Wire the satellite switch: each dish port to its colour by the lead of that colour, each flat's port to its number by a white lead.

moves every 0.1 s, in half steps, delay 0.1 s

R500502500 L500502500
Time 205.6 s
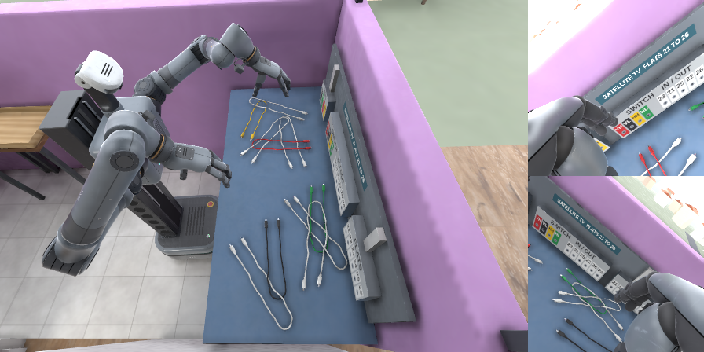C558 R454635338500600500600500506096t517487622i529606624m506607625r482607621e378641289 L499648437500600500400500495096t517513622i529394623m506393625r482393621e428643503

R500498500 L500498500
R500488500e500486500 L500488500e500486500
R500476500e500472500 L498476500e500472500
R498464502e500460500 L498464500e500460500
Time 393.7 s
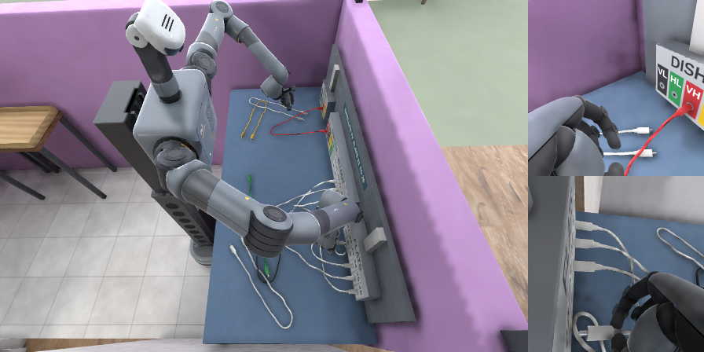C558 R555732322538592513453531417000t516537607i525555609m506545563r486543556e496626296 L525711487539591488489491401006t517469608i525438609m506456575r487459567e449619519

R510502502
R510502502
R508502499
R507500497498498498500
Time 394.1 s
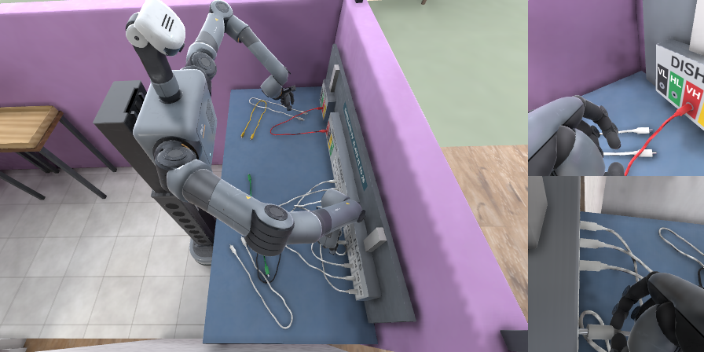C558 R557732322538592513453531417000t516537607i525555609m506545563r486543556e496627297 L525711487539591488489491401006t517469608i525438609m506456575r487459567e449619519

R507496497499498496500t503508496i500492495m500500501
R507494497499498494500t503510496i499491495
R509494498t503511495i499489494
Rt504512494i499488492
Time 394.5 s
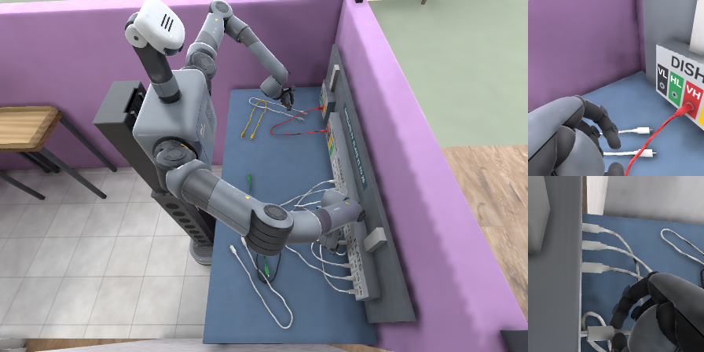C558 R558731322540591512454531417000t515538607i525555609m506545563r486543556e496626297 L524711487539591488489491401006t517469608i525438609m506456575r487459567e449619519

R506500501500498498500t505513493i499486491
R506500503t505514493i499485490
hold
hold
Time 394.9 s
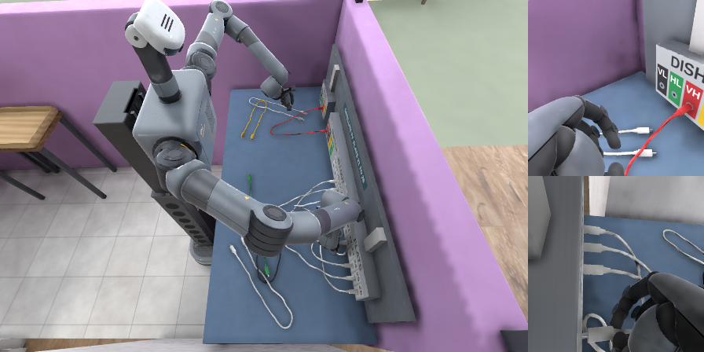C558 R558731321540591513455532416000t515539606i525555609m506545564r486543556e496626296 L525711487539591488489491401006t517469608i525438609m506456575r487459567e449619519

R509500504
R513500506
R515500507
R517498507
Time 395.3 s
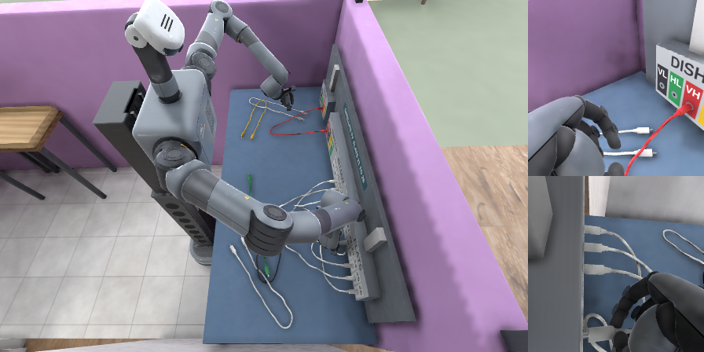C558 R559731321540591513455531416000t515540606i525556609m506545564r486543556e496626297 L524711487539591488489491401006t517469608i525438609m506456575r487459567e449619519

R519498508
R523498506
R523498506
R525498509
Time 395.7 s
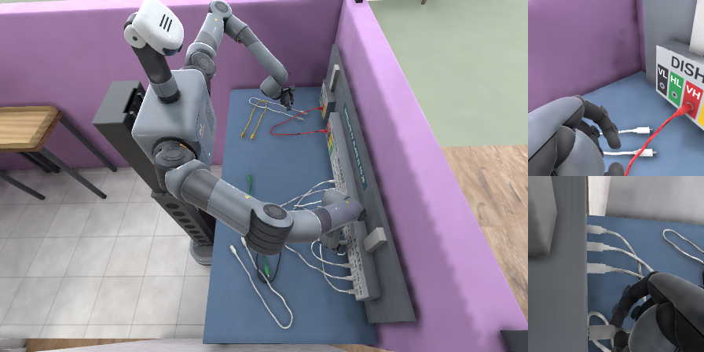C558 R559731322540591512455531417000t514541606i525556610m506545564r486543556e497627298 L524711487539591488489491401006t517469608i525438609m506456575r487459567e449619519

R521500510
R520500512 L504504503
R511500508
R501502504 L504506503
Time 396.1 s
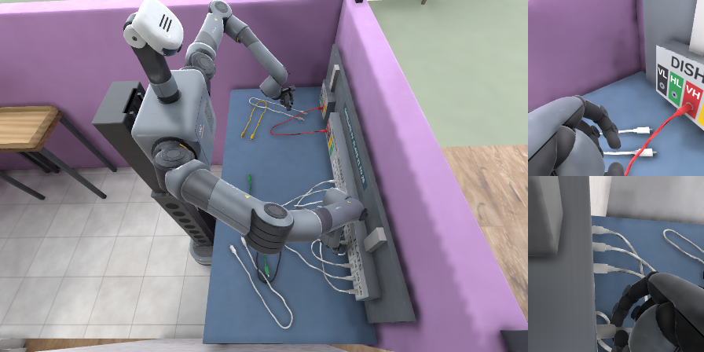C558 R560730322540591512454531417000t515542606i525557610m506545564r486543556e497627298 L524710487539591488489492401006t517469608i525438609m506456575r487459567e449619519

R494502501
R488502500 L502504500
R488502500
hold
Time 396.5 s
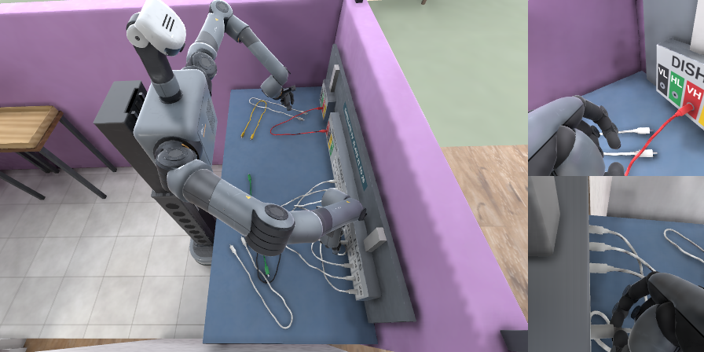C558 R560730322541590513455532416000t516541606i525556610m506545564r486543556e496626297 L525711488539591488490491401006t517469608i525438609m506456575r487459567e449619519

R490502500 L500500500
hold
R492504501 L500504502t500504500i500497500
R494504501t503508495i499489492m500499502r500499503 L505514517502502500500t500506500i500494500
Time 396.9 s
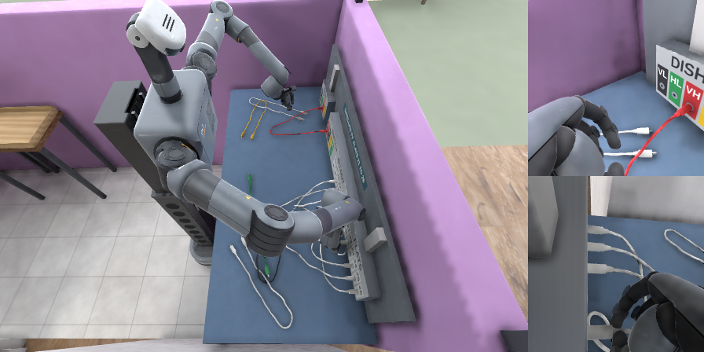C558 R559730322541590513456532416000t516540607i525556610m506545564r486543556e496626296 L525711488539591488490491401006t517469608i525438609m506456575r487459567e449619519

R494502501t502498499i500499497m500500506r500499505 L511524537502504502500
R496500501t502492501i501506499m500499510r500497507 L518536556503506505500
R494496501t502492501i501507500m500499508r500498507 L524546569505506505500
R486480501t501492501i501507501m500500505r500499506 L525552574505506505500
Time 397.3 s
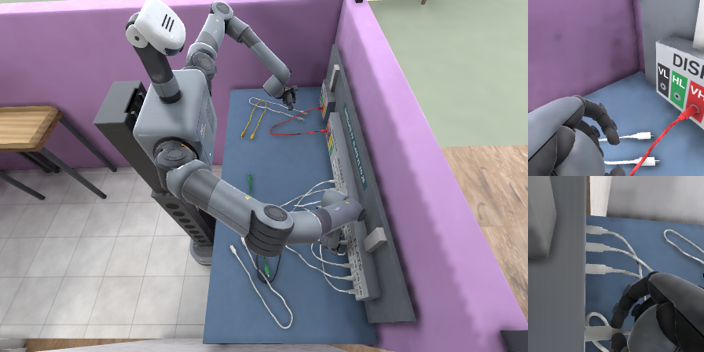C558 R559730322540591513456532416000t517536607i525557608m506544570r487541561e496626296 L528715494537592488487493401014t517475608i526432609m506456575r487459567e449620519

R474464497t500497500i500502500 L525552574503504507500
R455458479496492501500 L524554569503504507500
R441460457492484501500 L523554563505506505500
R438466440490478500500 L516550548
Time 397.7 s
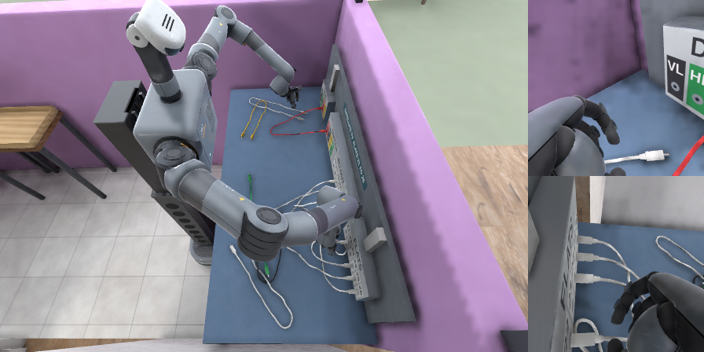C558 R553723320540591513457531415007t518530607i525563609m506544575r487540567e491620292 L534727510532594489483494402014t517475608i526432609m506456575r487459567e452625519

R440472428488474500500e430458448 L509540528502502500500
R446478421488472500500e427464454 L504524511
R450480418486470499500
R454484416486470497500 L500502500
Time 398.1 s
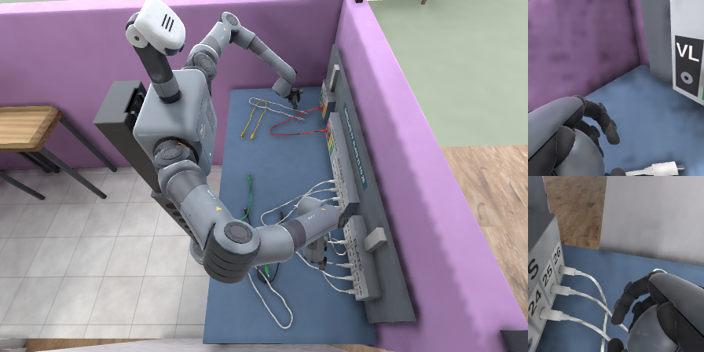C558 R540716305539591513475524406006t518530607i525562609m506544575r487540567e477612280 L536735517530595490481496402014t517475608i526432609m506456575r487459567e455630518

R455486412486470497500
R455486412487468495500
R458488417487468494500
R466492431489476496500
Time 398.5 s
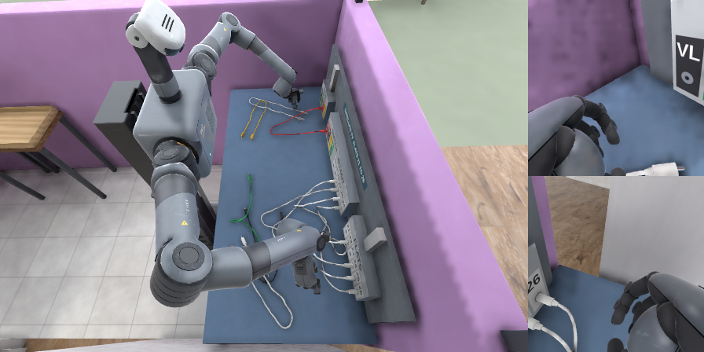C558 R531712287538592513498515401006t518530607i525562609m506544575r487540567e455609271 L536735517530595490481496402014t517475608i526432609m506456575r487459567e455630518

R477494449491484496500
R489498473494490497500
R498502491
hold
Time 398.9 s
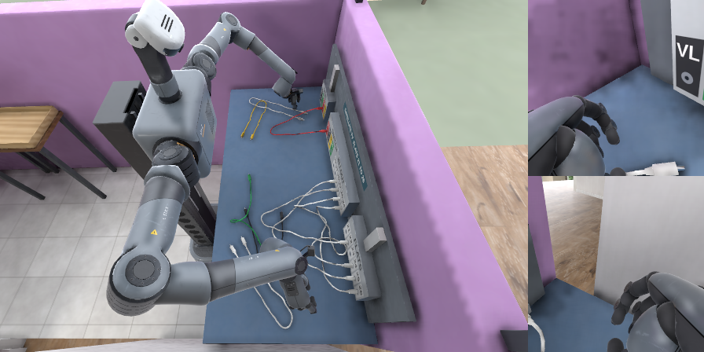C558 R526711276539591513513508401006t518530607i525562609m506544575r487540567e440610269 L536735517530595490481496402014t517475608i526432609m506456575r487459567e455630518

hold
L516508489
L532514480
L539522477e537526487
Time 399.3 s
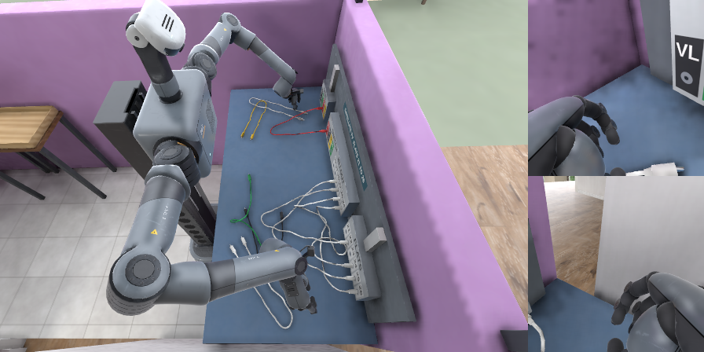C558 R526711276539591513513508401006t518530607i525562609m506544575r487540567e440610269 L537736517530595490481496402014t517475608i526432609m506456575r487459567e456631518

L539528479e539524485
L532536482e535528484
L521542486e525534486
L509534494
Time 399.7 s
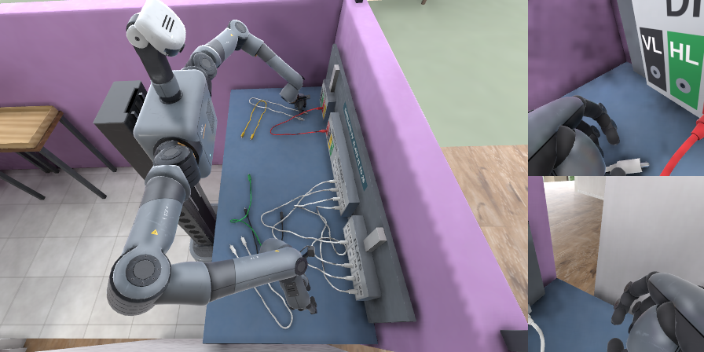C558 R526711276539591513513508401006t518530607i525562609m506544575r487540567e440611269 L545741512530595490481496402014t517475608i526432609m506456575r487459567e464637515

L502522498
L500510500
hold
Lt500501501
